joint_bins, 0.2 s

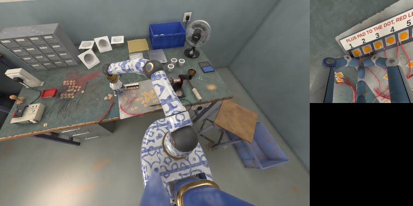R joints -5 72 57 68 -59 68 -154, 558 314 766, 0 1 -100, -81 -58 0, 14, tips 0 -15 132, 13 8 133, -13 7 133. Torso joints 475. Base. Camera 4 137 1481, 48 -11 -87, -22 -98 0

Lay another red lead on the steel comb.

128 126 129 128 130 130 129 26 128 128 128 128 128 128 128 128 128 128 128 128 128
